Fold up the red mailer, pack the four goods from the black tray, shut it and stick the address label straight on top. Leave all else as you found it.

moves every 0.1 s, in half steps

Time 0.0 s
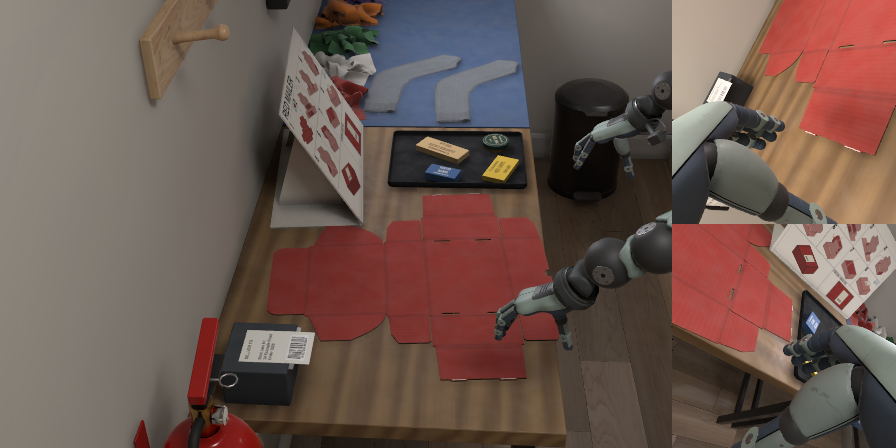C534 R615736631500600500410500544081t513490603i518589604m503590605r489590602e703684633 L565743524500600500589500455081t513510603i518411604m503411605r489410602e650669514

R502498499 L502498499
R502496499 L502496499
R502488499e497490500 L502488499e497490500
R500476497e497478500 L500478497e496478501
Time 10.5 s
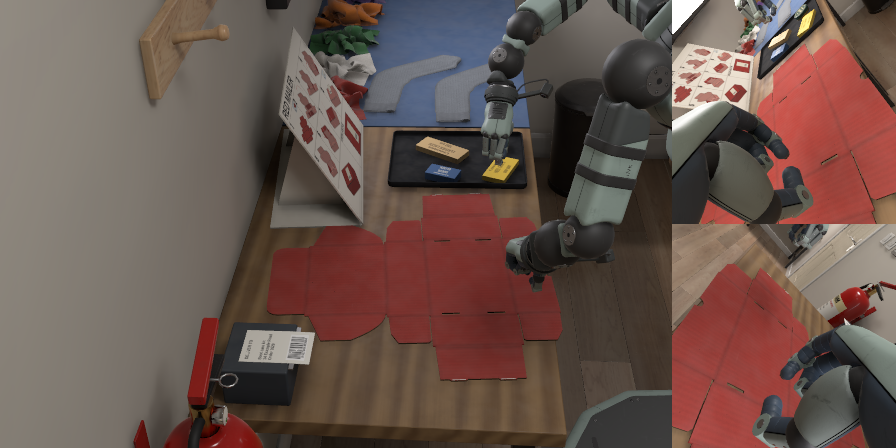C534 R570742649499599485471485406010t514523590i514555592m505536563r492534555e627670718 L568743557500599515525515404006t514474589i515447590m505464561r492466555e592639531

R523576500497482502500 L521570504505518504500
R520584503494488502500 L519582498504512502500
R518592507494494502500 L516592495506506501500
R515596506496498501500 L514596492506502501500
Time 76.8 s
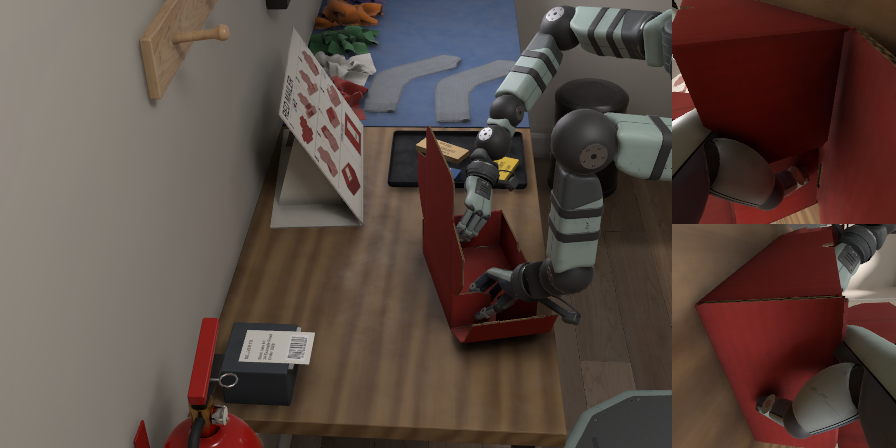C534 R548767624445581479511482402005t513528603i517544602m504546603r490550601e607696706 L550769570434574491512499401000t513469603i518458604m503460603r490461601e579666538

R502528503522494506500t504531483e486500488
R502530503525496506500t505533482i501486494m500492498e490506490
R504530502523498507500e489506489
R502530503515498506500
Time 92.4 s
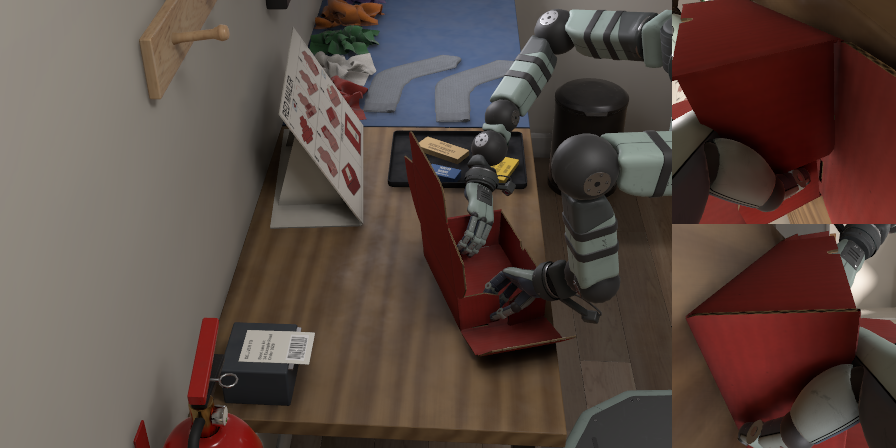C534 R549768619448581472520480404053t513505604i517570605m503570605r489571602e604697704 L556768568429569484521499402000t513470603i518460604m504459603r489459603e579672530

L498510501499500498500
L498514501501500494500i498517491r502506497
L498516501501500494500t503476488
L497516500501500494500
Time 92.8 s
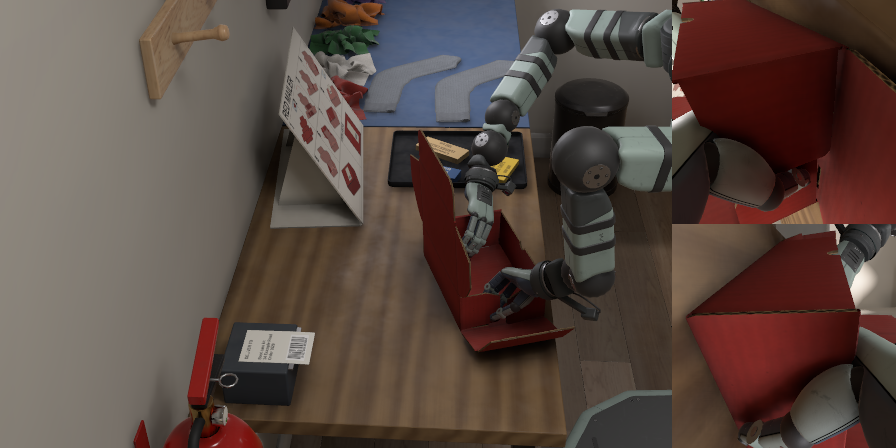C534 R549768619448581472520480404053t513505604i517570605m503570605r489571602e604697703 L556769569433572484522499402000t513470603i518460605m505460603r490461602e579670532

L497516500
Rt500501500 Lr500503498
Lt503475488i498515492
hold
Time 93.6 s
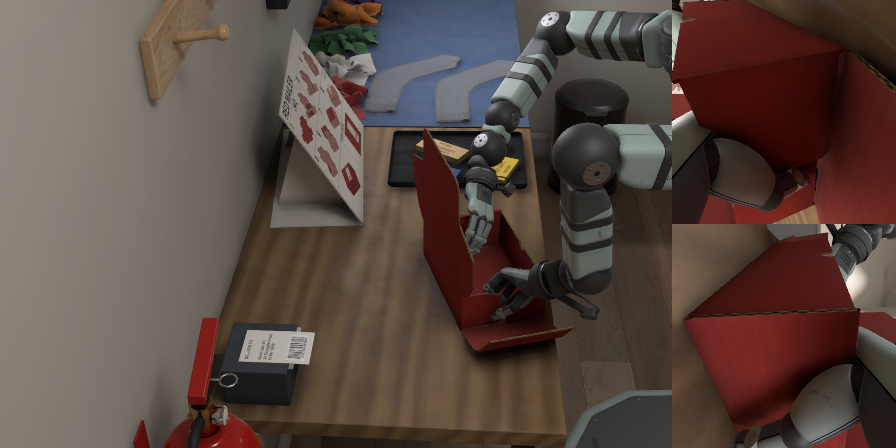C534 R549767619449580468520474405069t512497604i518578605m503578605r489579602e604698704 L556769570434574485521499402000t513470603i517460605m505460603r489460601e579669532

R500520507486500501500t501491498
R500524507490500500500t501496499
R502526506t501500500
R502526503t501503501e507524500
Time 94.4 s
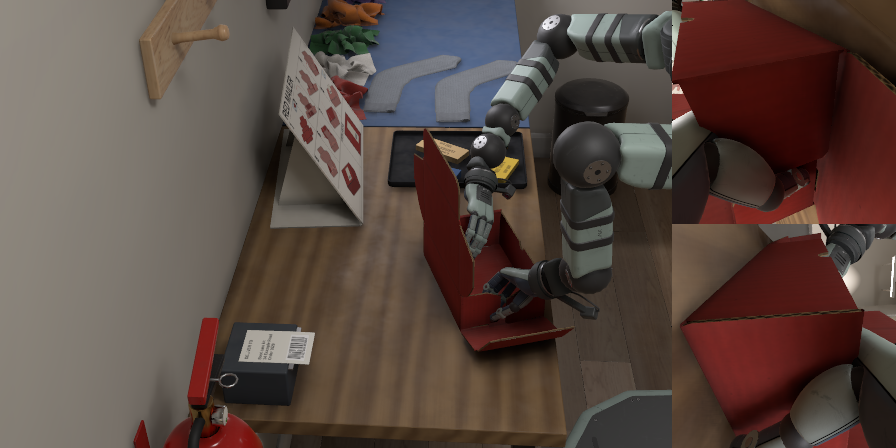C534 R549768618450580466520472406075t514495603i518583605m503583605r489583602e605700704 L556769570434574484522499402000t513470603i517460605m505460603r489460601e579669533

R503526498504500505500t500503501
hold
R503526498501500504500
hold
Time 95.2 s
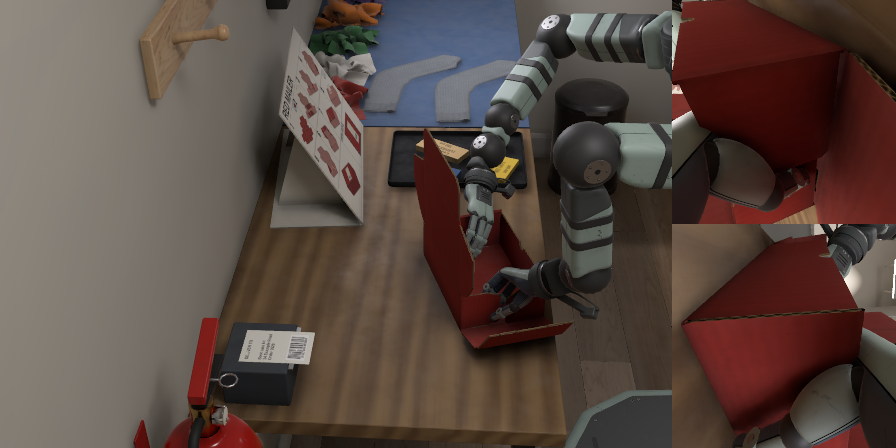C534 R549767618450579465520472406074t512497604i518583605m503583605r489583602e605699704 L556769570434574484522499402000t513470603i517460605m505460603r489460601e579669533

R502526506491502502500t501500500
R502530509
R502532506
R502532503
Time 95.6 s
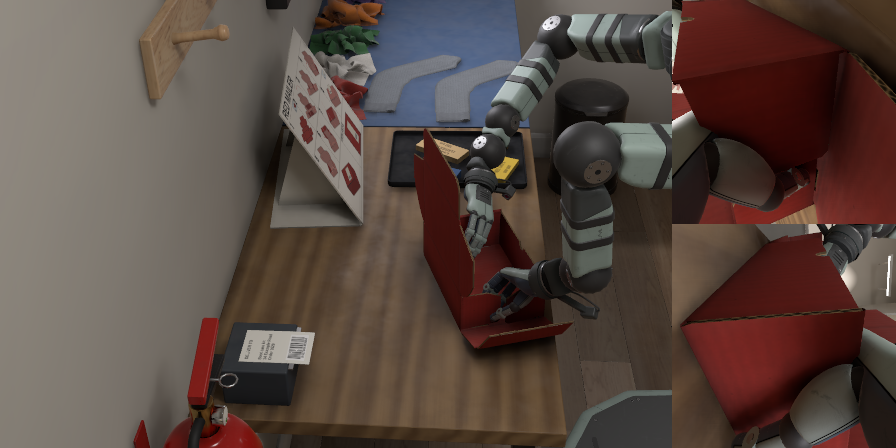C534 R549767618450579465519470406074t513496604i518583605m503583605r489583602e605700704 L556769570434574484522498402000t513470603i517460605m505460603r489460601e579668533

R503532500500500503500
R504532499501498504500 L498512497500502503500
R503532498501498504500
R503532498501500504500
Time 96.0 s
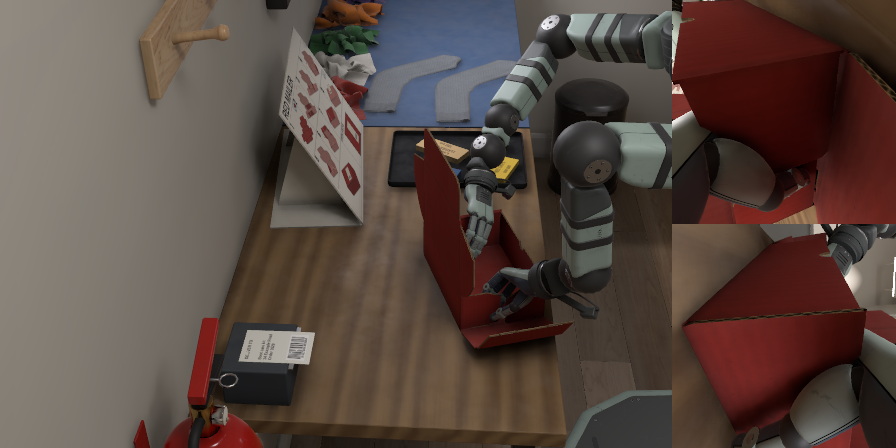C534 R549768618450580466520472406074t513496604i518583605m503583605r489583602e605699703 L556769570435574485521499402000t513470603i517460605m505460603r489460601e579668533

R503530498499500506500
hold
hold
R503524498501500504500
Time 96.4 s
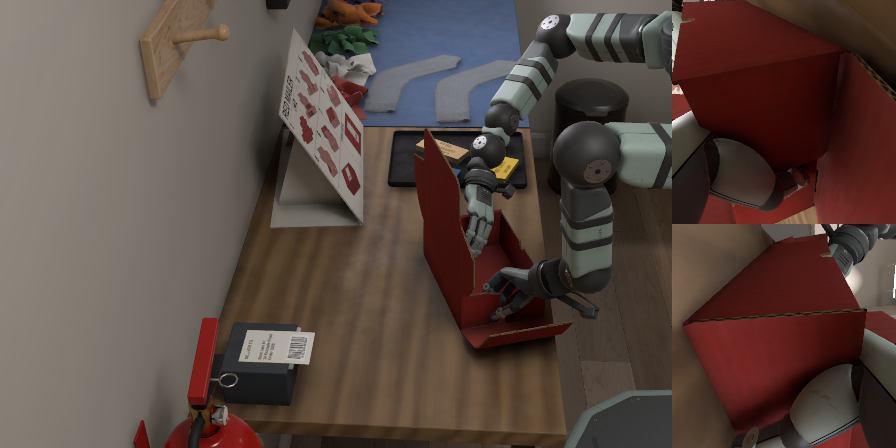C534 R549768618450580466520473406074t513496604i518583605m503583605r489583602e604699703 L556769570434574485521499402000t513470603i517460605m505460603r489461601e579668533

R504516499502502506500 L498510497
R502514499502504506500 L494510495500504503500
R502512499502508506500 L485508494498508504500
R502510496501512504500 L474508490498512504500
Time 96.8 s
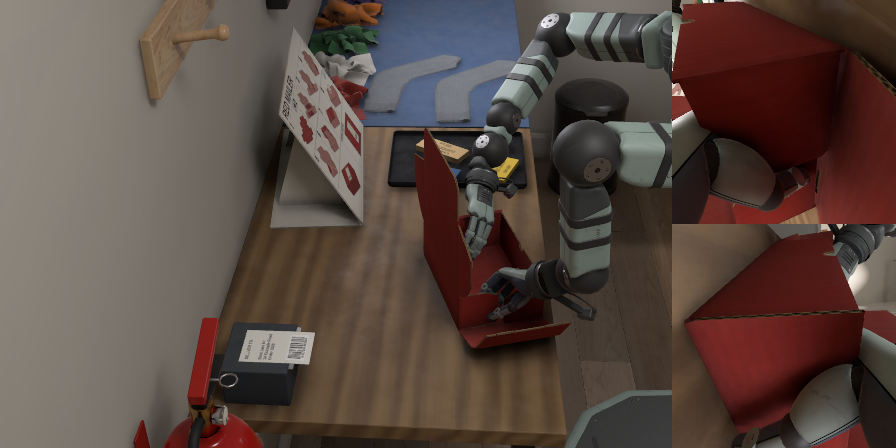C534 R549768618448580471517476404074t513496604i518583605m503583605r489583602e605699704 L555769570434574487518498402000t513469603i517460605m505460603r489461601e579668533

R501512494500516503500 L467508490500514503500
R500512497500518503500 L465508491500516503500
R500510500500518503500 L465508494500518503500
R500512500500516503500 L468508494500516503500
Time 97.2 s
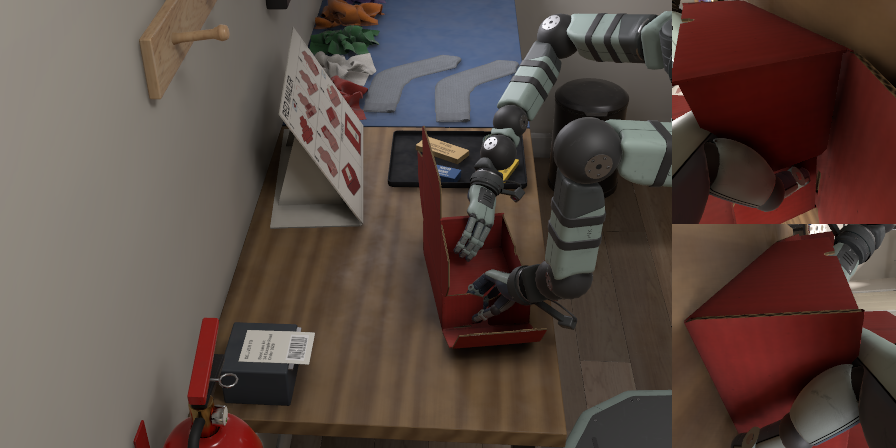C534 R548768618445580477505476403074t513496604i518583605m503583605r489583602e606700704 L548769569433574495506499400000t513469603i517460605m505460603r489461601e579667532

R500512497500512503500 L472510494500514503500
R502512499500508503500 L481510495500510503500
R502512499500506503500 L486510495
L489510496500502503500
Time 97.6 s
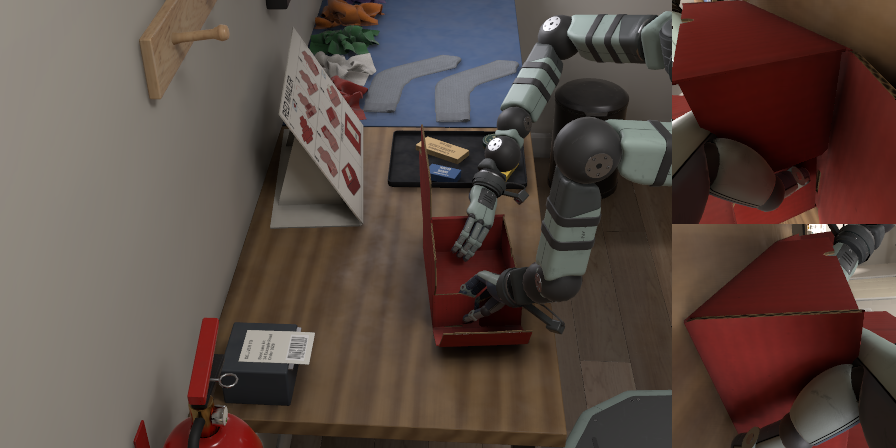C534 R548768618443580480499476403074t513496604i518583605m503583605r489583602e606700704 L545769570432574499500499400000t513469603i517459605m505460603r489461601e579667533

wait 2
Lt501482492i499513494m500503498r501501500
Lt500494498i500505498m500501499r500501500
Lt500501500i500499500m500499500r500499500
hold
Lt500501500m500499500
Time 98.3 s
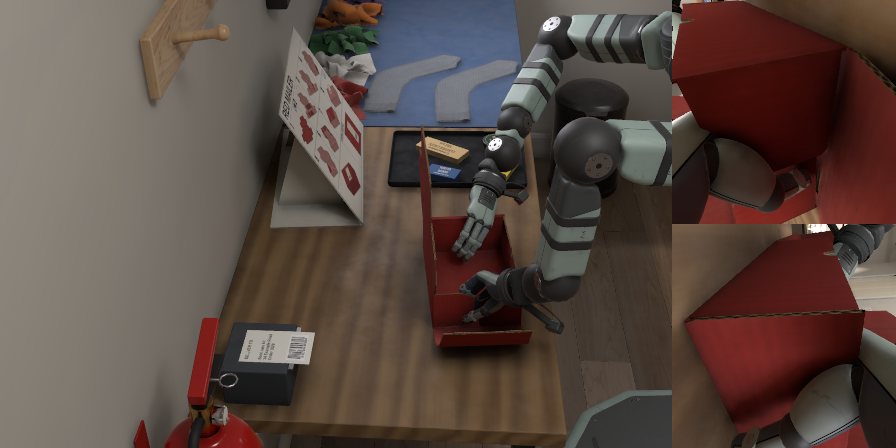C534 R548768618444580480499476403074t513496604i518583605m503583605r489583602e606701704 L545769570432574499500499400001t514471603i517458605m505458603r489460601e579667533

L495510494i500499500m500499500r500499500
Lt500502500i500497500m500497501r500497500
Lt500507500i500488500m500491501r500491500
Lt499512501i500484500m500487502r500486501
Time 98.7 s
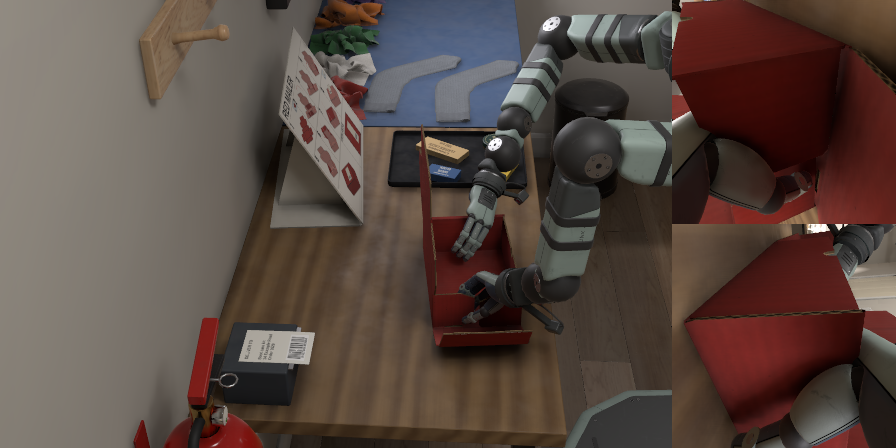C534 R548768618444580480499476403074t513496604i518583605m503583605r489583602e606700704 L544769569433574499500499400006t513474603i517454605m505455603r489457601e579667533

Lt499512501i500488500m499488501r500488500
Lt499510501m499492501r500490501
hold
L500504497
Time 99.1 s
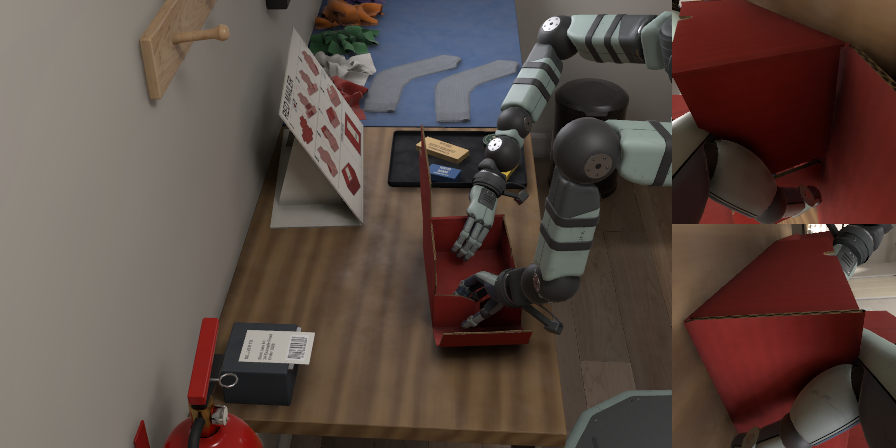C534 R548768618444580480499476403074t513496604i518583605m503583605r489583602e606700704 L544770569432574499500499400031t512486604i517442605m504443605r489443602e579667533

Rt500500499 L510482497t500501500
L522456496500500500500t500499500
L524438494501500494500t500497500
Rt500501500 L521436494501500484500t500495500
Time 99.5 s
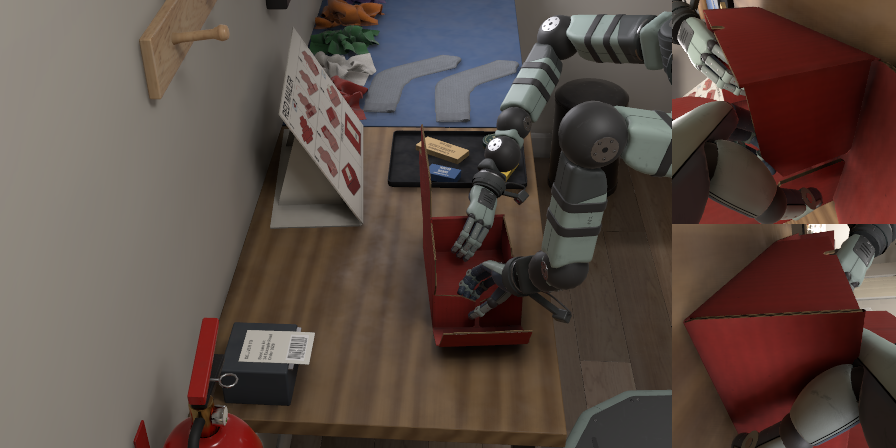C534 R548768618444580480500476403074t513496603i518583605m503583605r489583602e606700705 L548762569434575499500498400031t512486604i517442605m504443605r489442602e582658532

Rt500501501 L515442493500500474500t500494500
L511446491501500469500t500495500
Rt501501501 L511450489503498465500t500496500
L510454480503498465500
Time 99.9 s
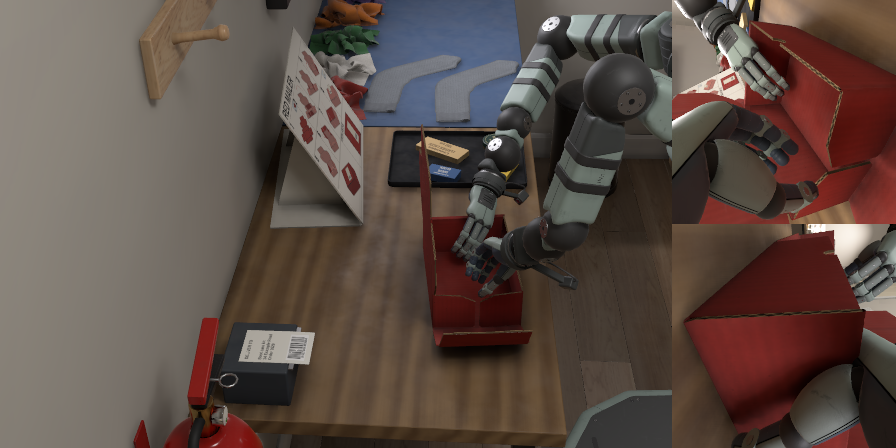C534 R548768618444580480500476403074t513497604i518583605m503583605r489583602e606700705 L551750568451587500500500400025t512480604i517442605m504443605r489442602e589643535

Rt501500500 L501460456506500465500
L494466434509502465500
L491470416512502466500
L489476407513502467500t500502500i500498500m500497500r500497500
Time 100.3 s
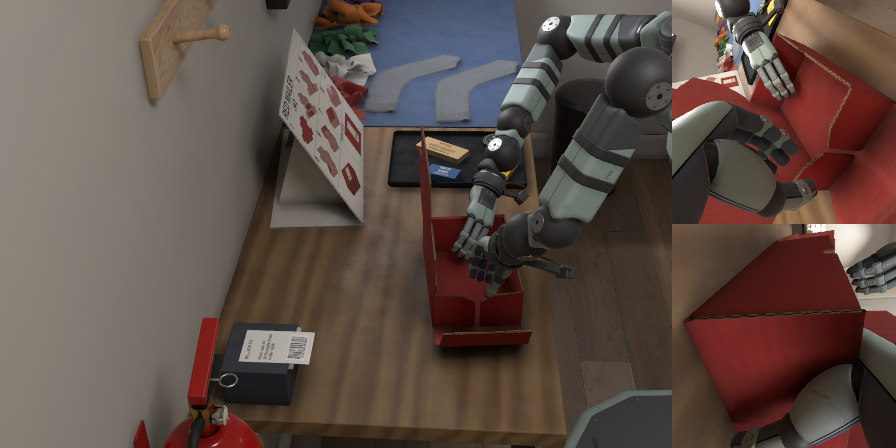C534 R548768618444580480499476403073t514497604i518583605m503583605r489583602e606700705 L551742555475597506500506400024t513479604i517442605m504443605r489442602e594639526

L488488403515502473500t500506500i500494500m500494500r500494500
L490502402519504478500t500509500i500491500m500491500r500491500
L492514401521504481500t500511500i500489500m500489500r500489500
L493522402523504484500t500512500i500489500m500488500r500489500
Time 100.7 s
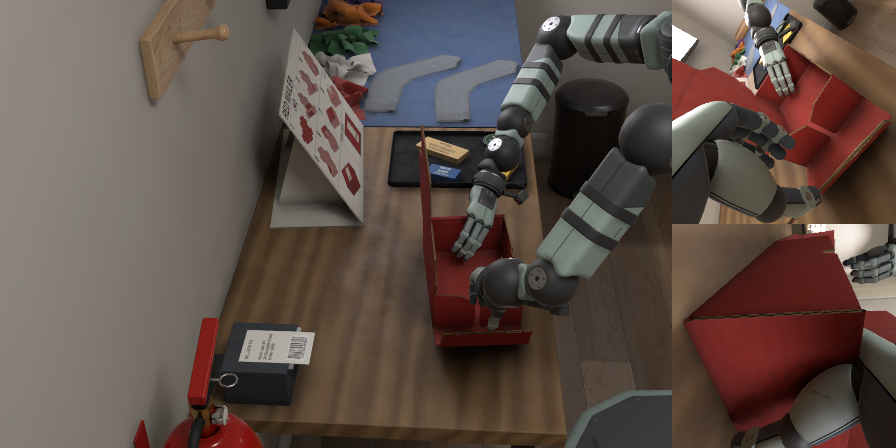C534 R548768618444580480499476403073t514497604i518583605m503583605r489583602e606700705 L549742534492598520500520402040t512487604i517434605m504434605r489434602e595652506

L494534424525504486500t500510500i500490500m500490500r500490500
L495544448524504489500i500494500
L498556474524502494500
L501566492523500500500
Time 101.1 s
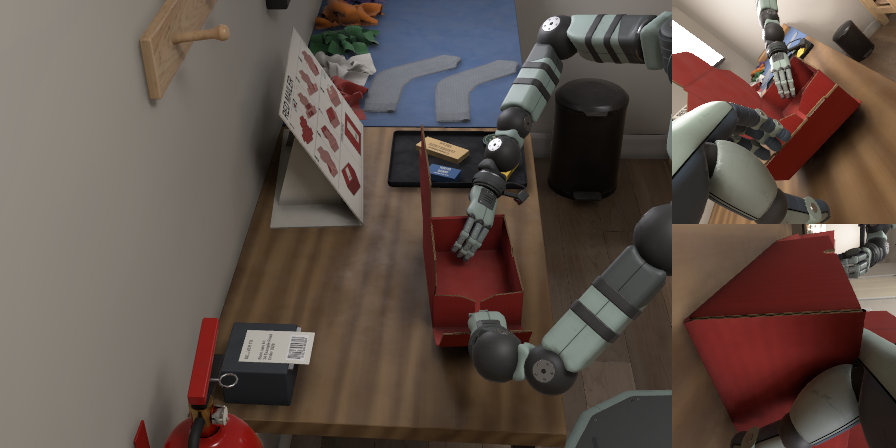C534 R548768618444580480500476403073t514497604i518583605m503583605r489583602e606700705 L548751522501593537500537407059t512497605i517425605m504424605r489424603e598679491

Rt501500499 L502556499518500501500
L501530502511498501500
Rt501500500
hold
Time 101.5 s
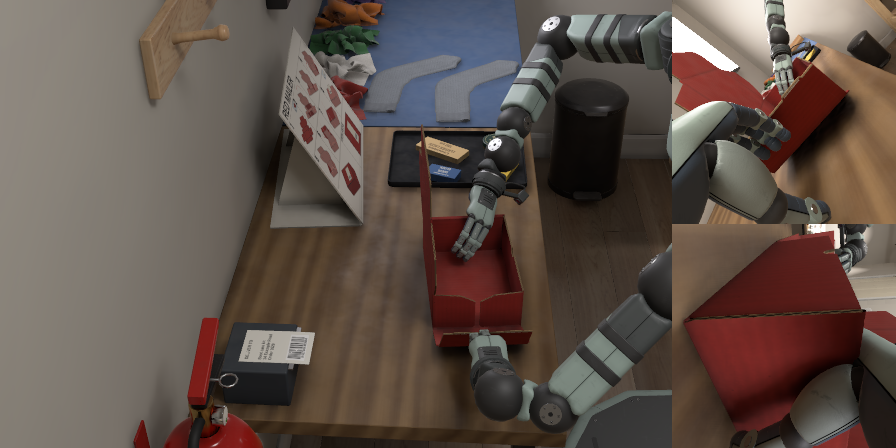C534 R548768618444580480500475403074t515497603i518583605m503583605r489583602e606700705 L548758522500589546501546411060t512497604i517425605m504424605r489424603e601693490

L500498503
hold
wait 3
L502498503
hold
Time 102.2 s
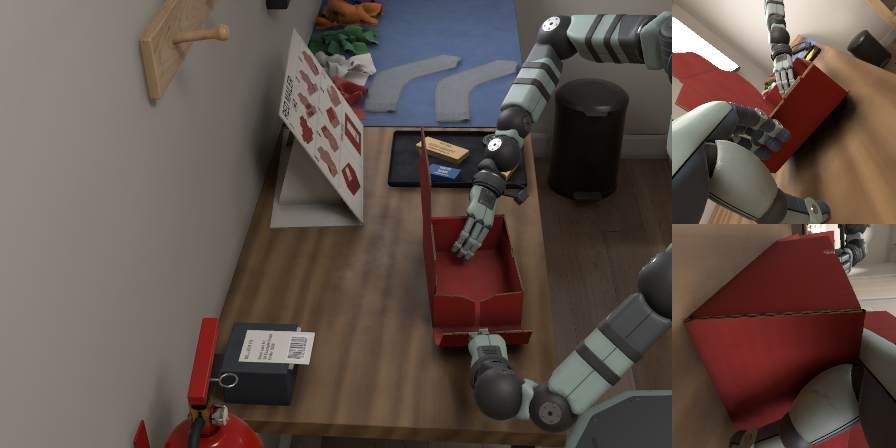C534 R548768618444580480500476403074t515497604i518583605m503583605r489583602e606700705 L548758522499589546500546411060t512497604i517425605m504424605r489424603e601693490

hold
hold
L501496537512500499500
L499492574524502499500
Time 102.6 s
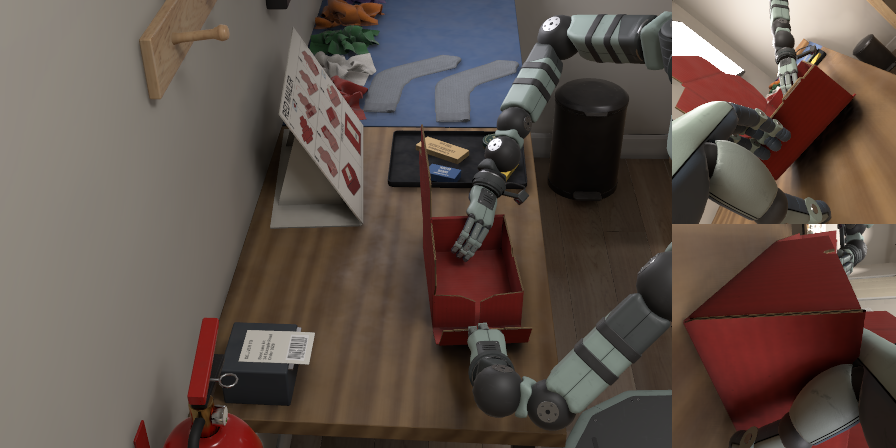C534 R548768618444580480500476403074t515497604i518583605m503583605r489583602e606700705 L548758528500586551500551414060t512497604i517425605m504424605r489424603e601693490

L497492588530502500500
L499494587531500501500
L501496583531498501500
L501498577528498501500
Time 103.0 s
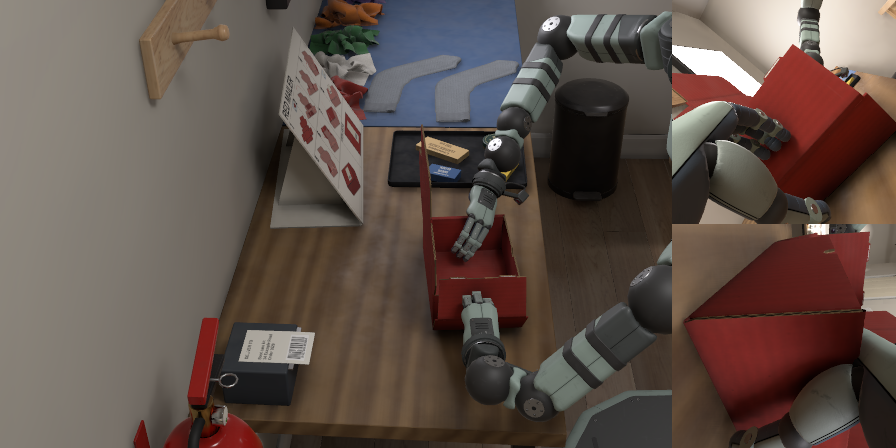C534 R548768618444580480500476403074t515497604i518583605m503583605r489583602e606700705 L547756546499572569500569428060t512497604i517425605m504424605r489424603e600701493

L502500572520498503500
Rt499500500 L504502568511496504500
L503500563504486512500
L505500559497478520500
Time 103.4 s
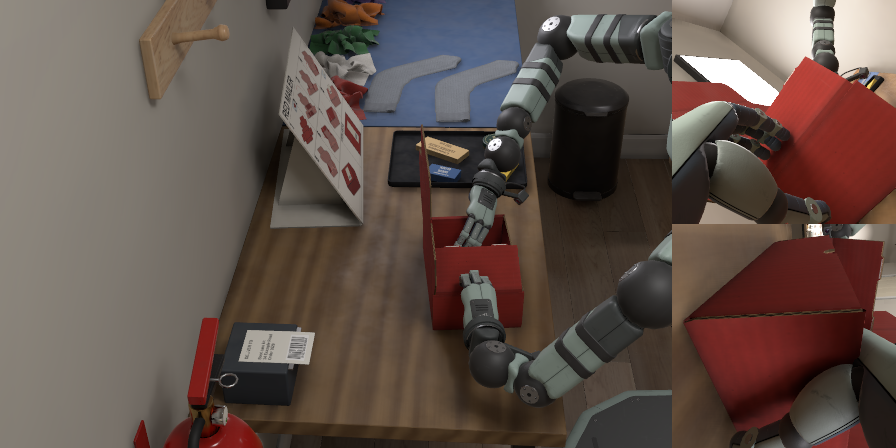C534 R548768618444580480500475403074t515497604i518583605m503583605r489583602e606700705 L547756561490567574500574433060t512497604i517424605m504424605r489424603e597702496

L505500549487478523500
L505504542479480521500
L504506532472482519500i501501500e490432503
L503508523468486517500
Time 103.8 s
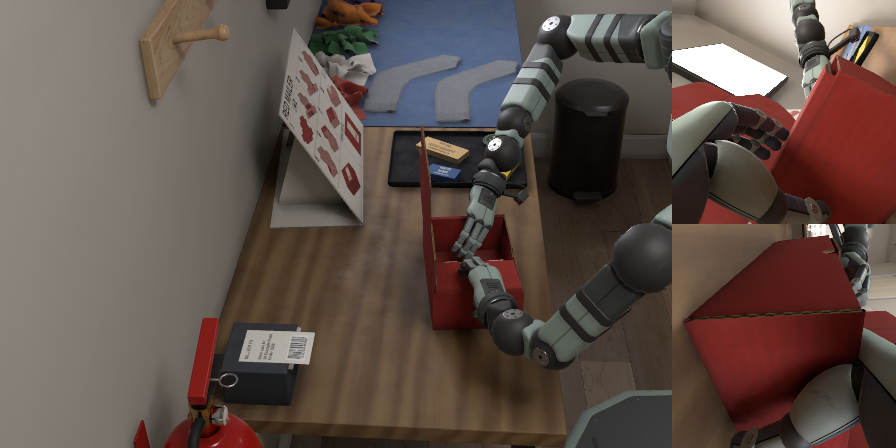C534 R548768618444580480500476403073t514497604i518583605m503583605r489583602e606700705 L547757569470575559500562422061t512497604i517424605m504424605r489424603e594687497

L502510516467488516500
Rt501500500 L503512510467490516500t500498500m500502500r500501500
L502516506468492514500t500495500m500505500r500504500
L502518503471494515500
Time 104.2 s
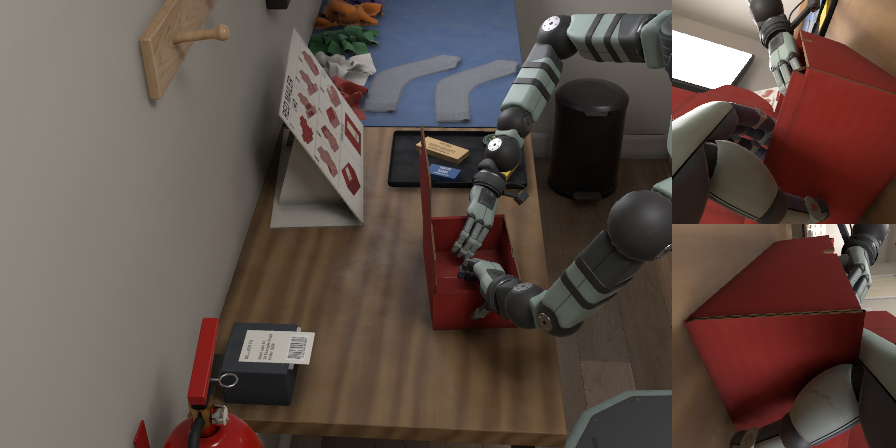C534 R548768618444580480500476403074t515497604i518583605m503583605r489583602e606700704 L548760570458582538500542409057t512495604i518424605m504427605r489426602e591676500

L503516500478494514500t500495500m500505500r500504500
L502514499484494512500t500495500m500505500r500505500
L502514499489496511500m500499500
L500512497490496510500t500496500i500501500r500505500
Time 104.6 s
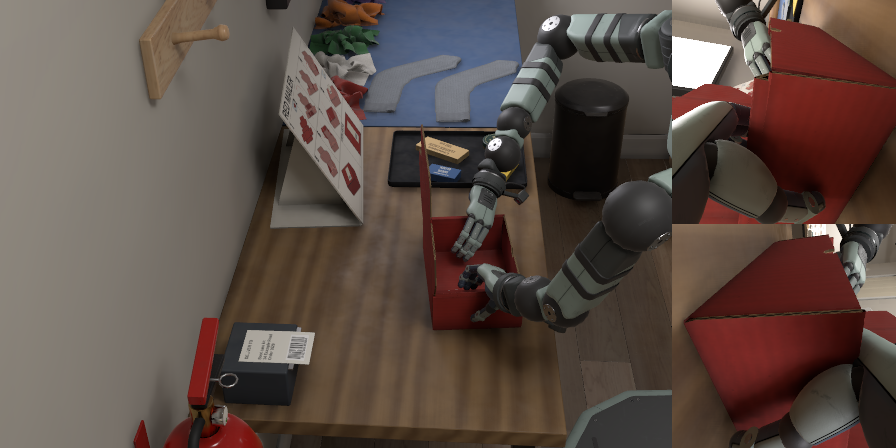C534 R548768618444580480500476403074t515497604i518583605m503583605r489583602e606700704 L548763569449582527500531405050t513489604i518424605m504429605r489431602e590674502

L502510496495496509500t500496500r500505500
L502510496498498507500t500496500r500505500
L500508497499498506500t500496500r500505500
L500506497499498506500t500497500r500501500
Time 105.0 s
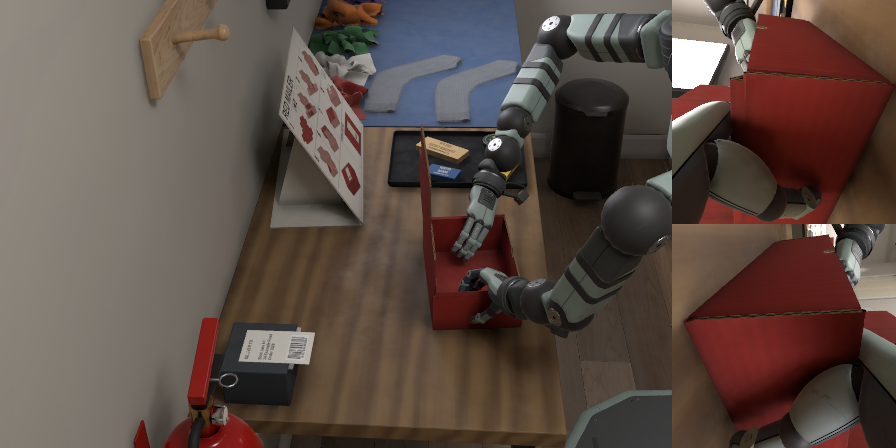C534 R548768618444580480500476403074t515497604i518583605m503583605r489583602e606700704 L548765569444579524500529404047t513485604i518424605m504428605r489435603e590675502

L500506497t500497500
L500506497500500503500t500497500
L500504497501500502500t500497500
L500504497t500497500
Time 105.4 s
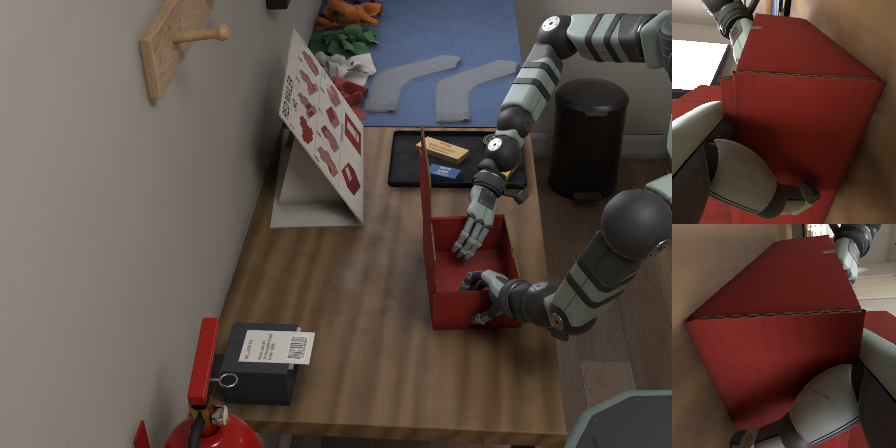C534 R548768618444580480500476403074t515497604i518583605m503583605r489583602e606700704 L548765568443578524500529404044t513482605i518424605m504427605r489434603e590677502

L501504494503500500500t500497500
L501506494t500497500
L501506494502500499500t500497500
L501506494502500499500t500495499i500506501m500502500r500499499
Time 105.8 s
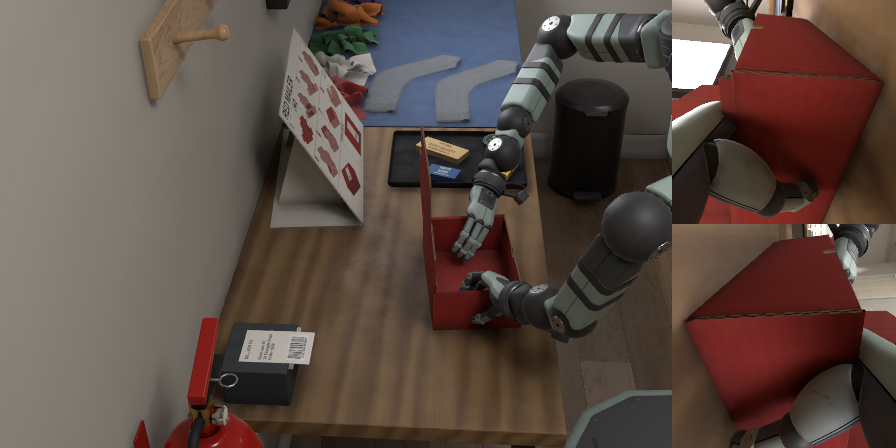C534 R548768618444580480499476403074t515497604i518583605m503583605r489583602e606700704 L548766568443578525500531405042t513480605i518424605m504427605r489433603e590677501

L500508493t502481494i499515500m500507500
L500508493503500500500t504468486i499523498m500511498r501502499
L501508492t504466484i499524497m500512498r501505500
L501510492t505465483i500522496m500511498r501505500
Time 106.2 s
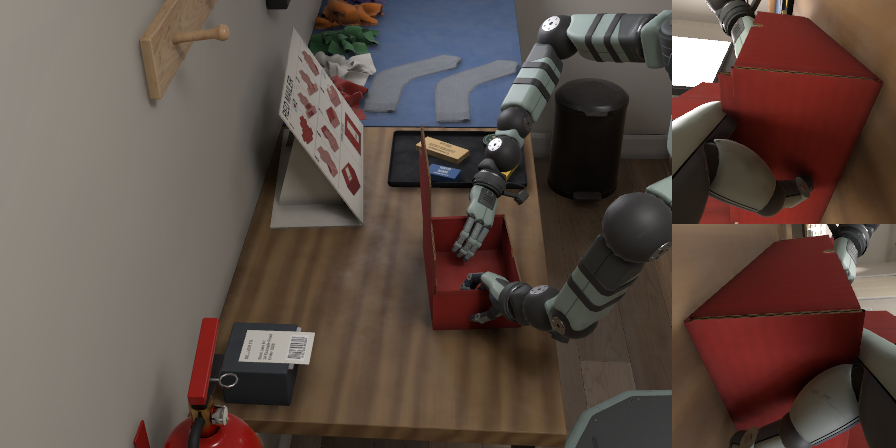C534 R548768618444580480499476403074t515497604i518583605m503583605r489583602e606700704 L548766568443578525501531405026t512475603i517436605m504436604r490435602e590678501

Lt505465483i500518496m500508499r500505500
Lt506464482m500507499r500505499
Lr500505499
hold
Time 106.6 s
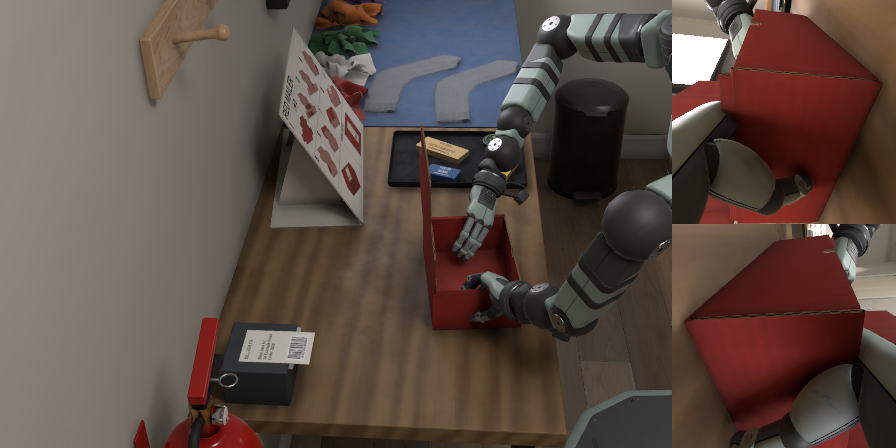C534 R548768618444580480499476403074t515497604i518583605m503583605r489583602e606700704 L548766568443579523502530405024t512474604i518437605m504438604r490439601e590677501

hold
L501516494r500503500
L501522494
L501524494501506502500t506465482i499517495m500507498
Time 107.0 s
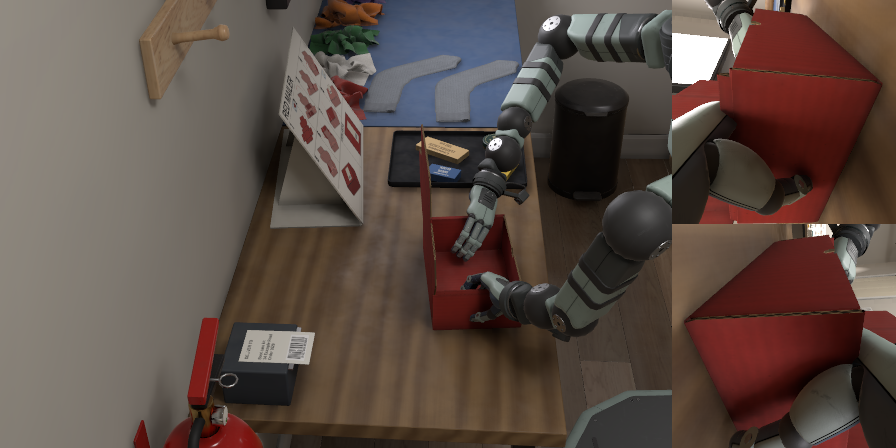C534 R548768618443580480499476403074t515497604i518583605m503583605r489583602e606700704 L548766568443579523503530405023t511474604i518438605m503438604r490439602e590677501

L501526494494506502500r500501500
L501526494485506504500m500506498
L501528494480506503500r500499500
L501530494477506503500
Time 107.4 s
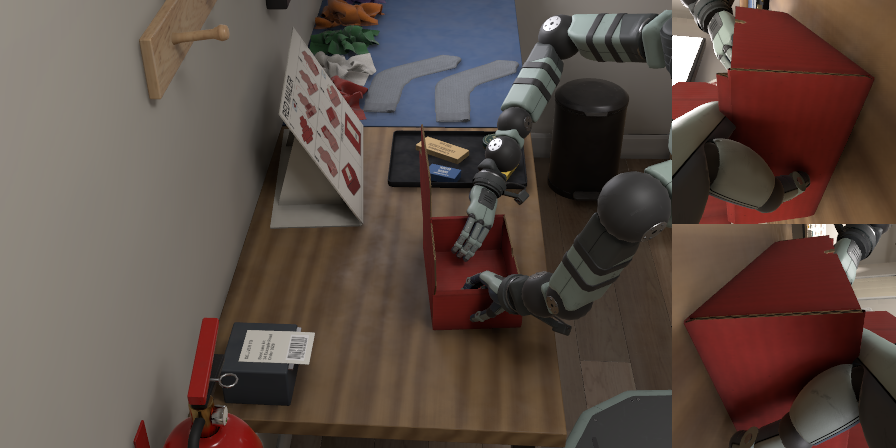C534 R548768618444580480499476403074t515497604i518583605m503583605r489583602e606700704 L548767567444582512502516401016t512470603i517442604m503441603r490440602e588672505

L499530496475504504500t506469483
L500532497475504504500r500501500
L502532499479506506500t505471483i500512496m500504499r500505499
L502530499486506505500t506469483i500510497m500505500
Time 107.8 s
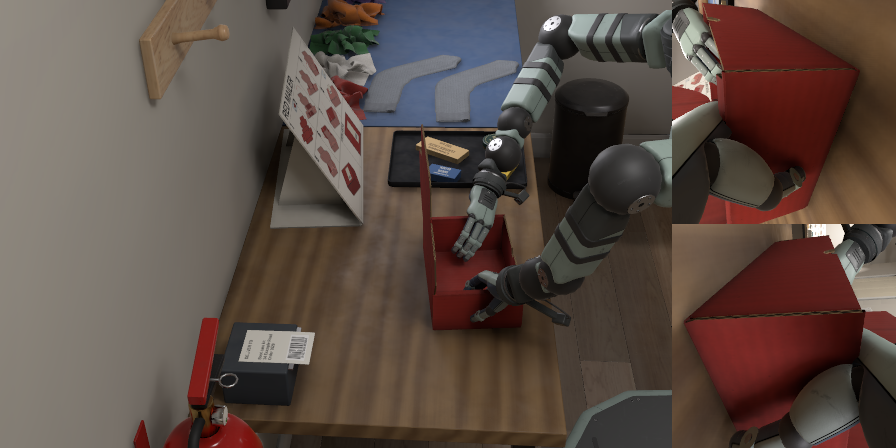C534 R548768618443580480500476403074t515497604i518583605m503583605r489583602e606700704 L548768566444583498502499400006t511466601i517449602m503446602r490442601e586666511

Lr500505499
Lm500503500r500503500
R502512499 Lr500503500
L501526502502504506500t506473485i500508497m500501500
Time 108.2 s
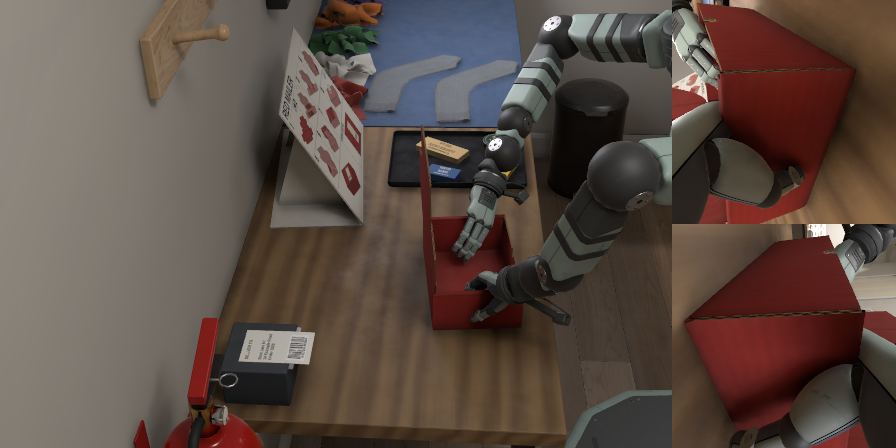C534 R548768618444580480500476403074t515497604i518583605m503583605r489583602e606700704 L548768566444583497502498400004t510465602i517449603m503448603r490446601e586665512

L500526503506504505500t505478489i500505498m500499500
L500526503512504503500t505482492i500502499m500498500
L500526503516504505500t504484494i499500500m500497501r500499501e503550475
L501526502518504507500t504486495i500499501m500497501e505554471
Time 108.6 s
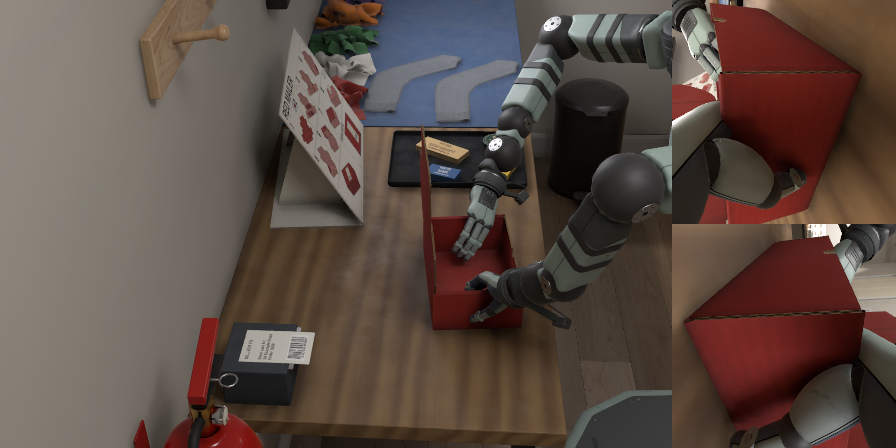C534 R548768618443580480500476403074t515497604i518583605m503583605r489583602e606700704 L548768567444583504503506400008t510468603i517449603m503445603r490446601e587668509

L500528500514506505500t504486495i500497501r500498501
L500530497508506504500t504486495m500498501
Lt504486495i500498500
L502530496501506504500t504486495i500498500
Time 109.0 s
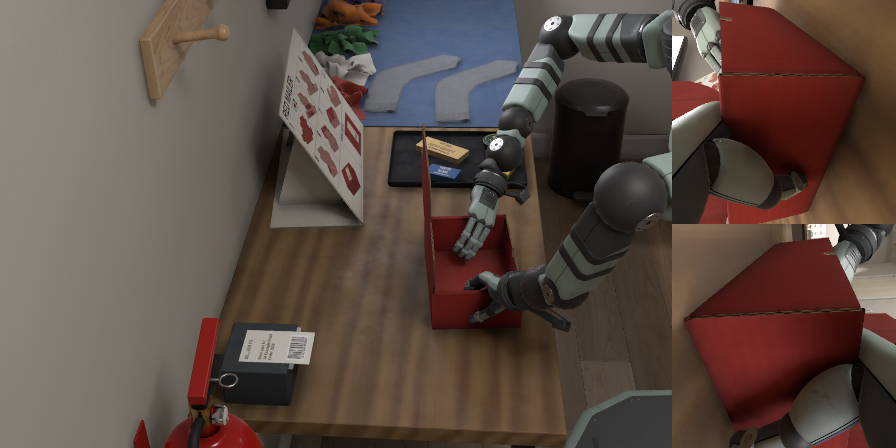C534 R549768618443580480500476403074t515497604i518583605m503583605r489583602e606700704 L548768567444583507503510401012t509470604i517447603m503443604r490445602e587670507

Lt504487496
hold
L501530494
hold
Lt504487496m500499500
hold
Rt499500500
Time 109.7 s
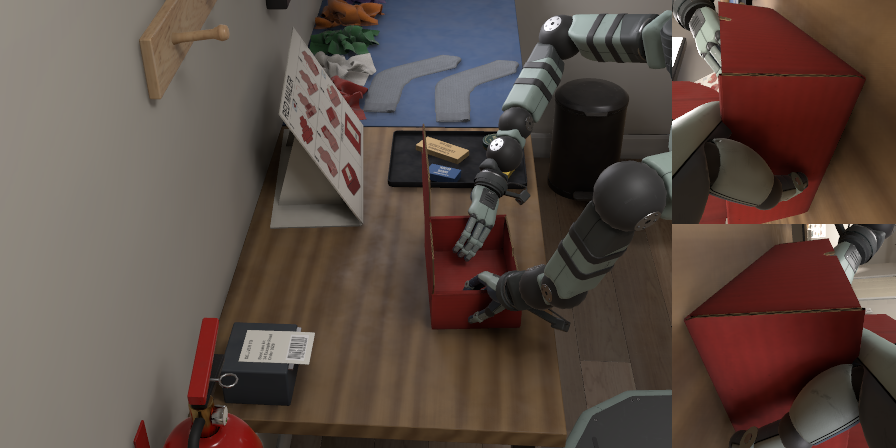C534 R549768618443580480500476403074t515497604i518583605m503583605r489583602e606700704 L547768567445583507502510400014t509470604i517445604m503442604r490445602e587670508

hold
hold
L504530495
hold
hold
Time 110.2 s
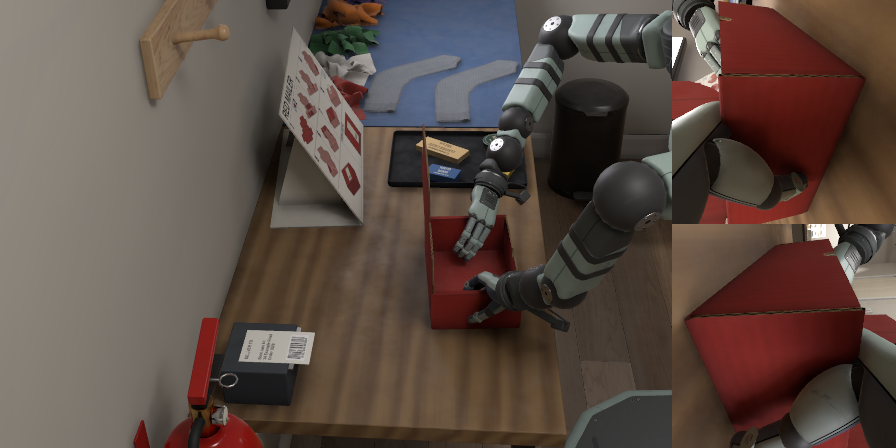C534 R549768618443580480500476403073t515497604i518583605m503583605r489583602e606700704 L547768567445583507502510401014t509470604i517445604m503442604r490445602e587670508

hold
hold
hold
hold
hold
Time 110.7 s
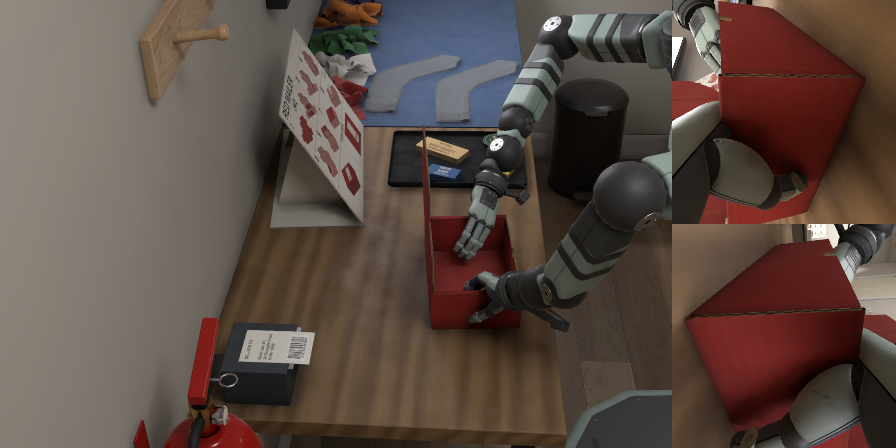C534 R549768618443580480500476403073t515497604i518583605m503583605r489583602e606700704 L547768567445583507502510401014t509470604i517445604m503442604r490445602e587670508

hold
hold
hold
hold
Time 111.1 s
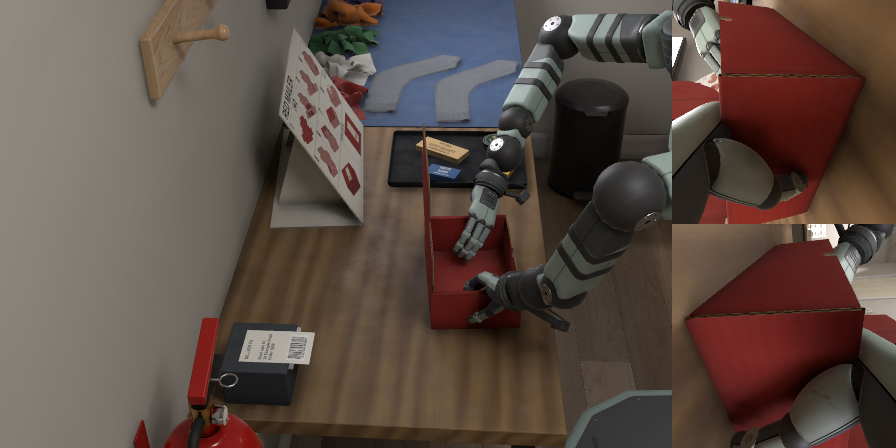C534 R549768618443580480500476403073t515497604i518583605m503583605r489583602e606700704 L547768567445583507502510401014t509470604i517445604m503442604r490445602e587670508

hold
hold
Rt501500500
hold
hold
hold
hold
hold
hold
Rt499500500
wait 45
Rt501500500
hold
L502530499504506505500t504491498i500497501m500498500r500497500
L499530506506508505500t503507501i500488502m500490501r500488501
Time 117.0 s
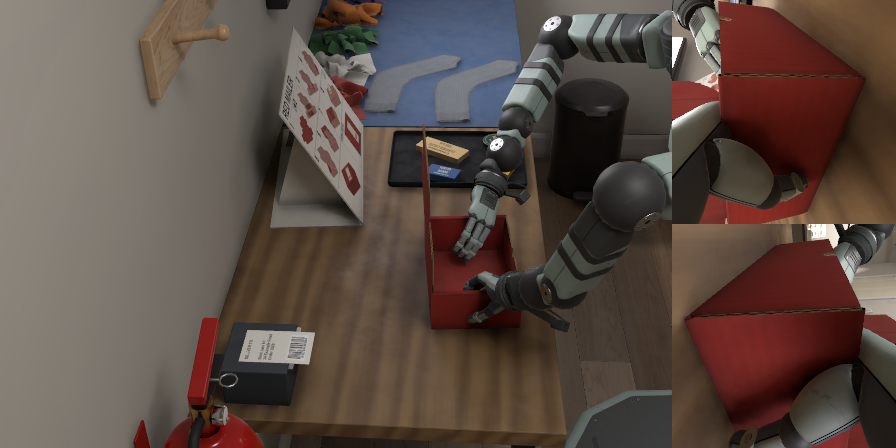C534 R549768618443580480500476403074t516497604i518583605m503583605r489583602e606700704 L547768567445583508502510401015t509471604i517445604m503442604r490444602e587670508

L499530511512510506500t503525501i500478502m500481501r500478501
Rt499500500 L499528511518506507500t504528500i500478501m500480501
L499526506519502505500t503527499m500486500r500486499
L501526502519502505500t501514498r500493499
